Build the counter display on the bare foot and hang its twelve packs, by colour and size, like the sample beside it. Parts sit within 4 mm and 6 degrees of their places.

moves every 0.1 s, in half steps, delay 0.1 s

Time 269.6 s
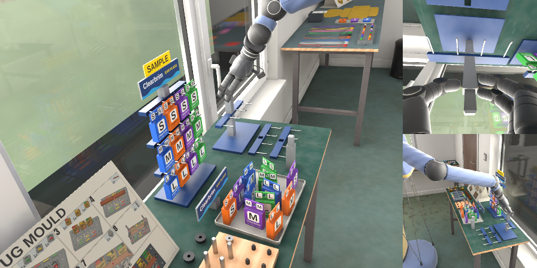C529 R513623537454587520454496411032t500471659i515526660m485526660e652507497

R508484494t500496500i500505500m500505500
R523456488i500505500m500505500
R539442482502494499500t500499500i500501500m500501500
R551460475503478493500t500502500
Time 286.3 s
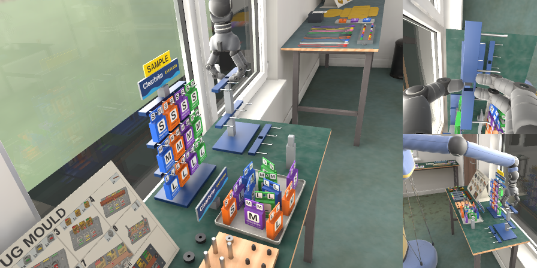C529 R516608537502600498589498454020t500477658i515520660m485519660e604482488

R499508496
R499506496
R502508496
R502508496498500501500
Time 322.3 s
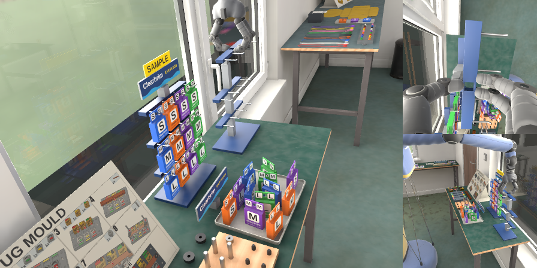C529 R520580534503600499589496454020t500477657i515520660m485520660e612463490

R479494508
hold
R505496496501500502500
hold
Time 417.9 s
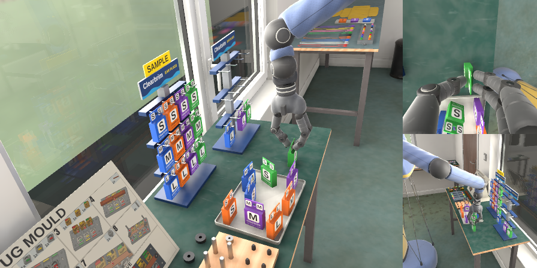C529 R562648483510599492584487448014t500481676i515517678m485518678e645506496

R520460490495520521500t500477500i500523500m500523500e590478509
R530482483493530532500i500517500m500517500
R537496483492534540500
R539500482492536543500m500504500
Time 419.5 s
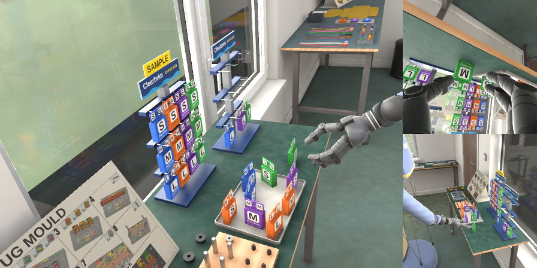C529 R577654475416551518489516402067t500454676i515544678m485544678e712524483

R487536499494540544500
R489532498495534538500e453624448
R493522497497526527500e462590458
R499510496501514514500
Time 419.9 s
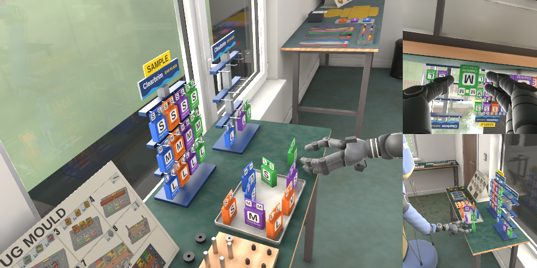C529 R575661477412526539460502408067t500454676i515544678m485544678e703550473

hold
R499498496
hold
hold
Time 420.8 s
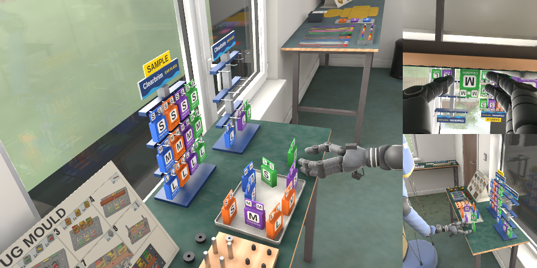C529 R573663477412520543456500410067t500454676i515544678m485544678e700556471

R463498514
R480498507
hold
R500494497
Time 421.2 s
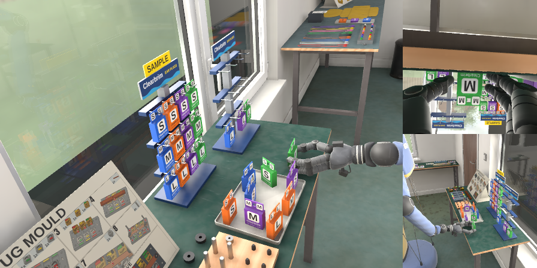C529 R565663481411520541458500409067t500454676i515544678m485544678e697556471

Rt500504500i500496500m500496500
Rt500505500i500495500m500495500
R499498498t500505500i500495500m500495500
Rt500505500i500495500m500495500
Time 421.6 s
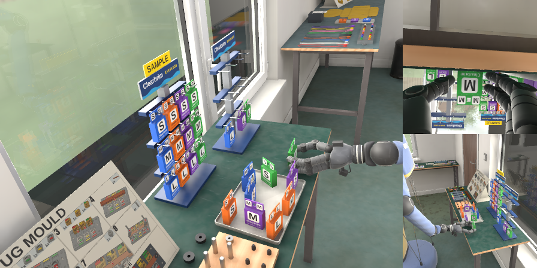C529 R565662481411521541458500409062t500457676i515542678m485542678e697556472

Rt500505500i500495500m500495500
Rt500505500i500495500m500495500
Rt500505500i500495500m500495500
Rt500501500i500499500m500499500
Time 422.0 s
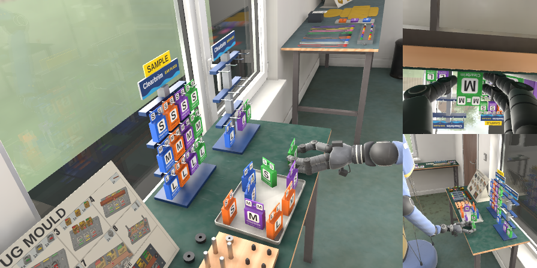C529 R565663481411521541458500409051t500462677i515536678m485536678e697556472

Rt500504499i500498499m500497499
Rt500507498i500495499m500495499
R500492500t500508498i500494499m500494499
R497474512499500496500t500508498i500494499m500493499
R492456530498500494500i500494499e508452529
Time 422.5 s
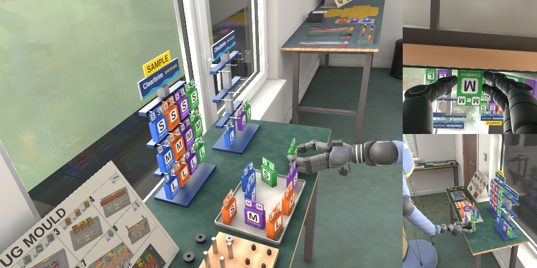C529 R565662481411521541458500409049t500464676i515535678m485535678e697556472

R485448555496500491500
R481450573493500487500
R481448583494500485500
R479448584494500485500
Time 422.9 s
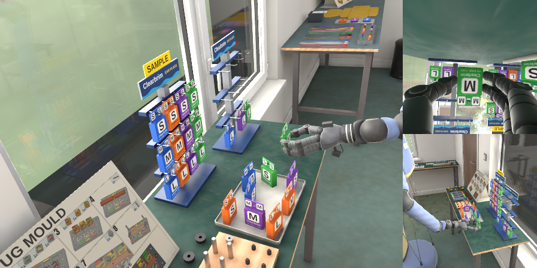C529 R561652495414529541457500410049t500464676i515535678m485535678e699543478

R478448582494500485500
R480450581494502485500
R480448581492502486500e502438523
R481450583491500484500
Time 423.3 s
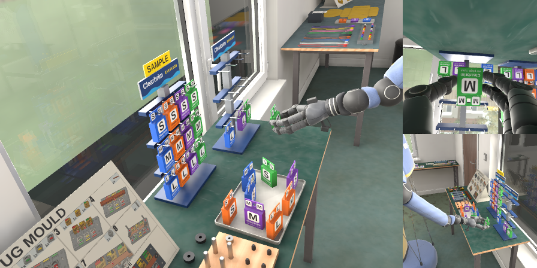C529 R557642513418540541456501410049t500464676i515535678m485535678e702529484

R479450584493500483500
R480450581493502483500
R477448581494502485500
R480450578494500485500
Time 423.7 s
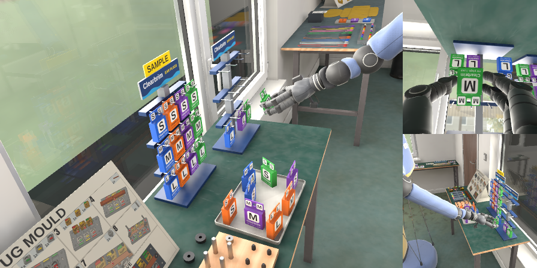C529 R552632532423551539455501411049t500464676i515535678m485535678e702518488

R484456566493500487500
R487466551495502489500
R492480526
hold
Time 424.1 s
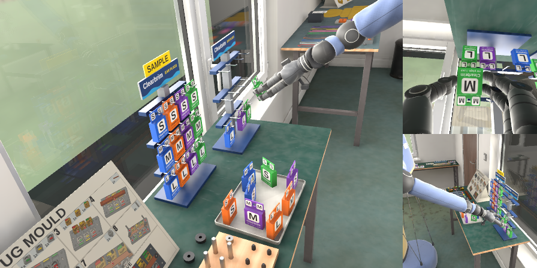C529 R548625546428558537454501411049t500464676i515535678m485535678e699512491

R502496496
hold
R500496497
hold
hold
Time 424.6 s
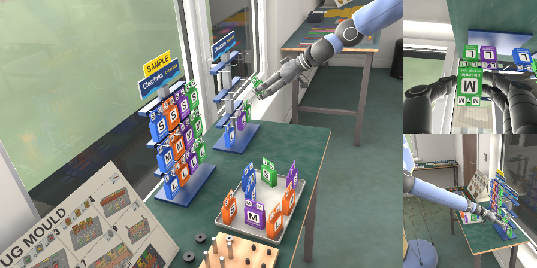C529 R549625546428559537454501411049t500464676i515535678m485535678e699512491

hold
R487498507504494512500
R476500515506490525500e479530498
R475506513508492529500
R477506509510498525500
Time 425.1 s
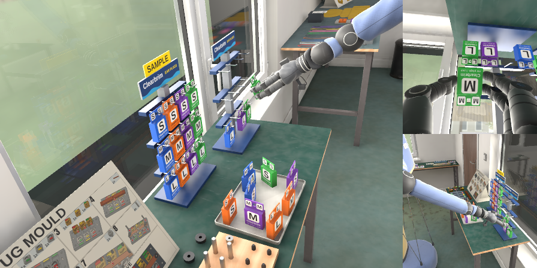C529 R546625548422552536458499409049t500464676i515535678m485535678e697515491

R480508507511500522500
R480506507511500519500
R481504508509500516500
R480500507508500514500
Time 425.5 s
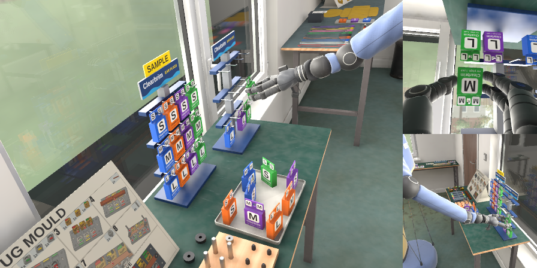C529 R541627551415536537459499409049t500464676i515535678m485535678e692523489

R480500507508502514500
R482500506507502513500
R491500501505500506500
R496496498502500503500
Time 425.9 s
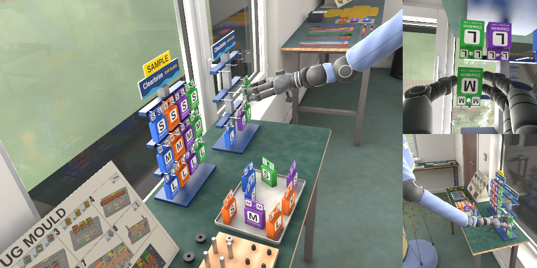C529 R536628553412526539459499409049t500464676i515535678m485535678e687531487

hold
hold
hold
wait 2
R500498497501500502500
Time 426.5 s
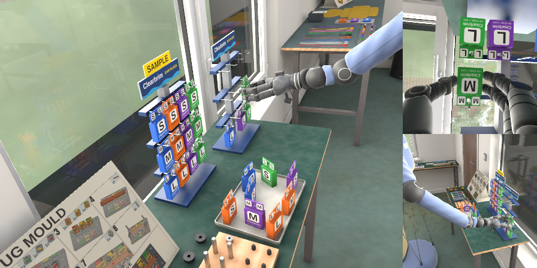C529 R536628553411524539459499409049t500464676i515535678m485535678e686532487

R500500497502502503500t500506499i500495499m500495499
Rt500502500i500498500m500498500
Rt500499500i500501500m500501500
Rt500498500i500502500m500502500
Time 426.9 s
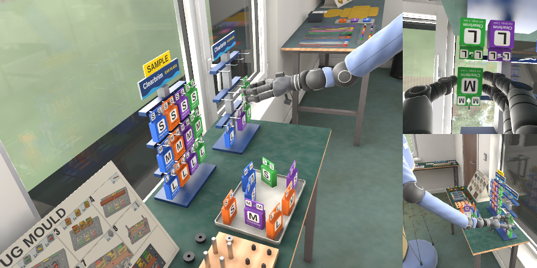C529 R536628553411523540459499409050t500463676i515535678m485535678e686533487

Rt500497500i500504500m500504500
Rt500496500i500504500m500504500
Rt500497500m500504500
Ri500502500
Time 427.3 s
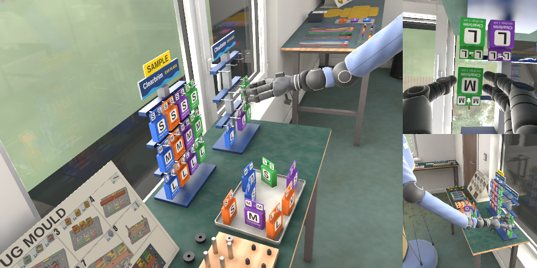C529 R536628553411523540459499409058t500459677i515539678m485539678e686533487

R505496494t500504500i500496500m500496500
R530496481t500503500i500498500m500497500
R553496464499500498500i500497500m500497500e539482499
R545494440495500494500t500509500i500490500m500490500
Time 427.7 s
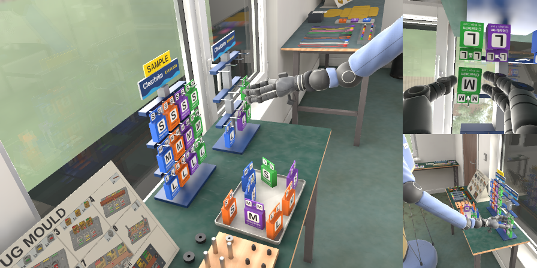C529 R540628551412523541458499409054t500461677i515538678m485538678e688532486

R519494417489500485500t500512500i500488500m500487500
R496496402486500478500t500512500i500488500m500487500
R481496398485500476500t500512500i500488500m500488500
R477496396482500476500t500503499i500497499m500497499e500472510
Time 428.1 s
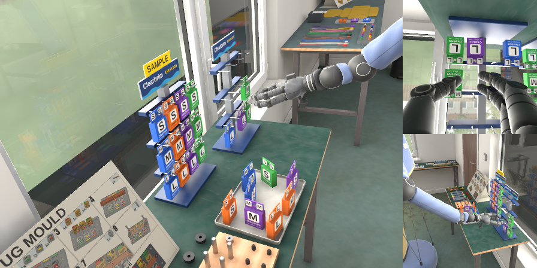C529 R544628533415537539457497410030t500473677i515526678m485525679e697525487

R477496396481500474500t500502500i500497500m500497500e494470512
R477496396481500474500t500502500i500499500m500498500
R475498394483500473500t500505499i500496499m500495499
R477498396483500473500t500500501i500499500m500499500
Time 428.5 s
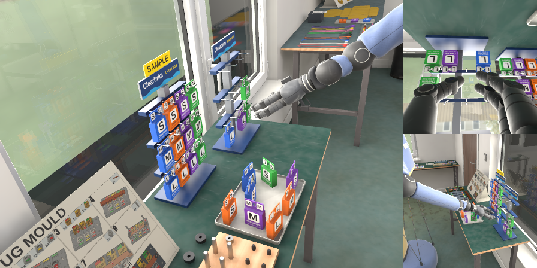C529 R539629510424556534455494411021t500478676i515521678m485521678e697519489

R475496394481500474500t500502499i500497499m500497499
R474496396481500474500t500500501i500499501m500500501e446494514
R474498396481500474500t500502499i500499500m500498500e433494516
R474498396481500474500t500505499i500497500m500496499
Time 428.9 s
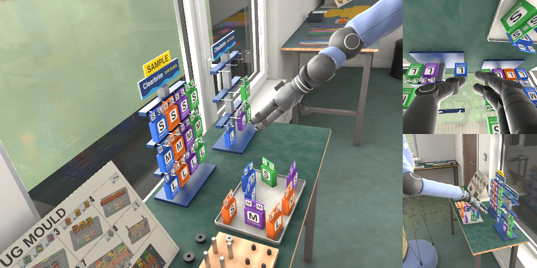C529 R535629488436572526454491412017t500479676i515519678m485518678e689518491

R477500396482500471500t500500501i500500501m500501500
R477500396482502471500t500499501i500501500
R475498397482502471500i500501500
R475498397482502471500e384506503
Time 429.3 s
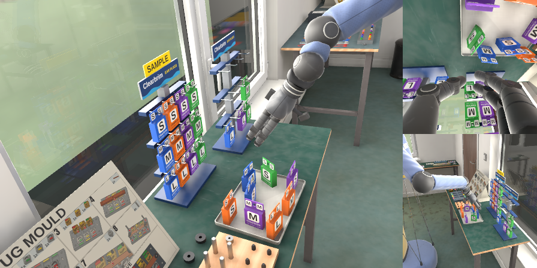C529 R531630466451586517451489414015t500480677i515519678m485518678e671520493

R474498396482502471500e377506497
R474500396482500471500e374508490
R477500396482500471500e377510483
R477500396483502473500e378508477
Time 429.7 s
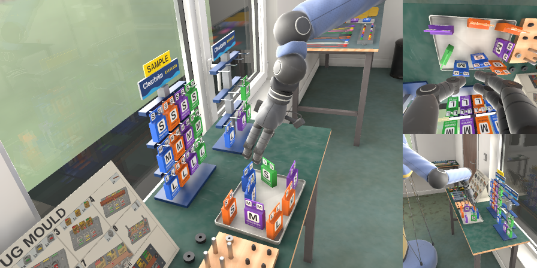C529 R526630443469595505449487415016t500480677i515519678m485519678e647522492

R475502394483502473500
R475504397483502473500
R479510406484502475500e387486470
R486524436490500483500e419486477
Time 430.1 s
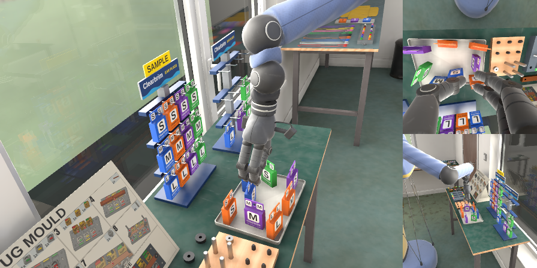C529 R522632421487599493445487418016t500480677i515519678m485519678e622525486

R491534470496500491500e461506484
R499526488e489516491
hold
R500498497
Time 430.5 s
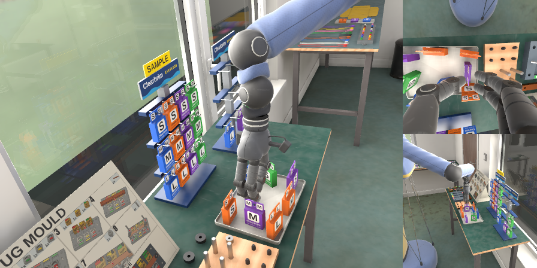C529 R520638415493599490444488418016t500480677i515519678m485519678e611524483

hold
R499498496
hold
hold
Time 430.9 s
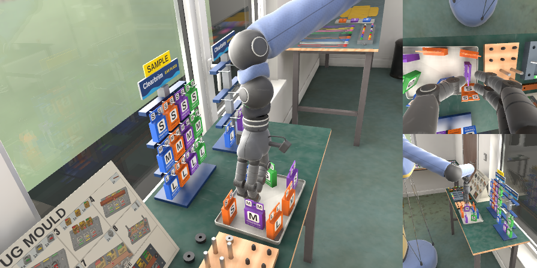C529 R520638415493599490444488418016t500480677i515519678m485519678e611525482

hold
R499518498500498500500
R498538497500496500500
R499542496
R498534497
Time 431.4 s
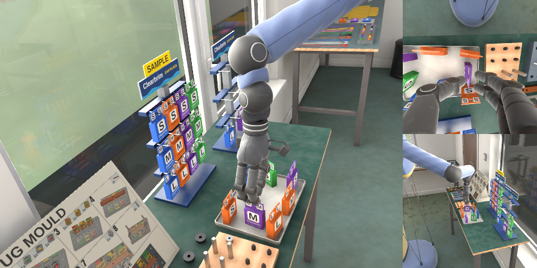C529 R520642415494599490445488417016t500480677i515519678m485519678e611527481

R500518497
hold
R502498499
Rt500505500i500496500m500496500
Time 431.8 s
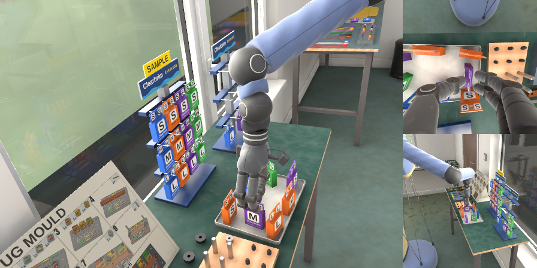C529 R520647415494599490445488417016t500480677i515519678m485519678e611530480

Ri500495500m500495500
Rt500505500m500495500
Rt500505500i500495500m500495500
Rt500505500i500495500m500495500
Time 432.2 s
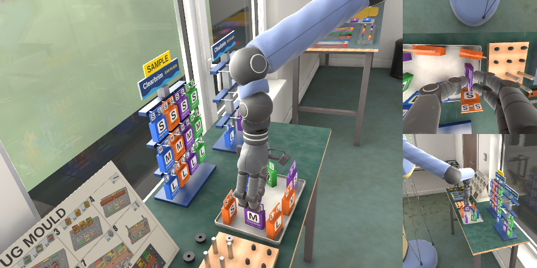C529 R520647415493599490445488417008t500485677i515515678m485515678e611530480

Rt500505500i500495500m500495500
R500492497t500504500i500495500m500495500
R500468497t500502499i500499499m500498499
R500440497t500505497i500497498m500497498
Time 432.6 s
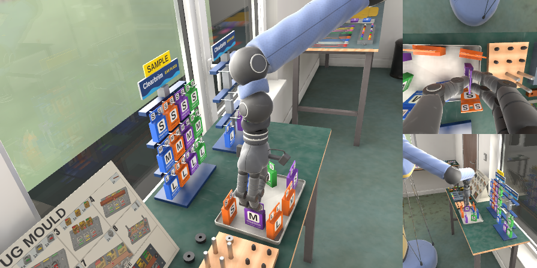C529 R520647415493599490445488417000t500489677i515511679m485511679e611530480

R500418497t500508496i500495497m500495497e499456516
R500410497t500508496e498446518
R500420497i500494498m500494498e492440516
R500440497e488438514
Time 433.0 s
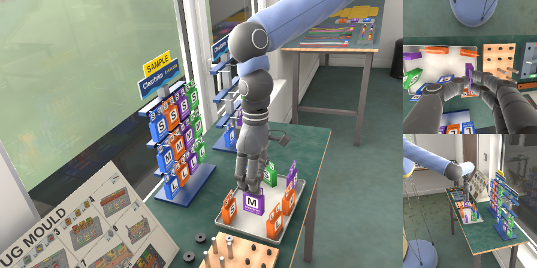C529 R520631415493599490445488417000t500490676i515511678m485510678e611521484

R499466498e491458509
hold
hold
R500498497
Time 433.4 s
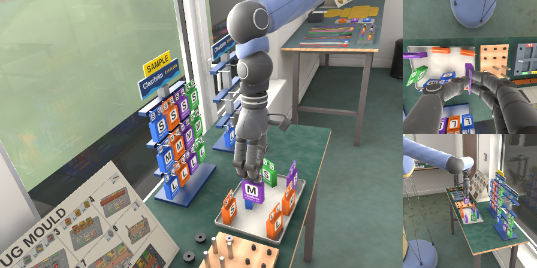C529 R520623415493599490445488417000t500490676i515510678m485510678e609512485

R503494500500496500500
R515480521500482500500
R531466547500466500500
R544458564500454500500
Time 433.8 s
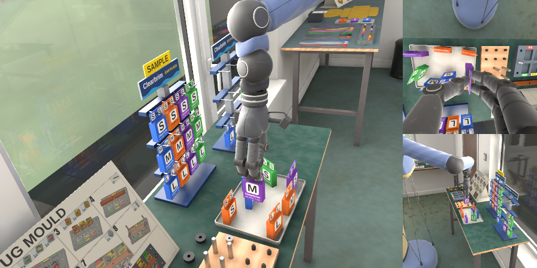C529 R521622418494599490450488414000t500490676i515510678m485510678e611510487

R551456574501448502500
R553464580503444500500e564452528
R554478585502442499500e555452522
R554492585502444499500e548442519
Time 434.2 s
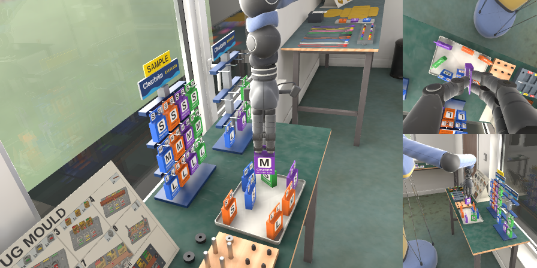C529 R532614434497599489486488402000t500490676i515510678m485510678e624501493

R554506585502444499500e549450516
R553518583502444499500e548474512
R553528580501444502500e546492509
R552540576501444502500e539500506
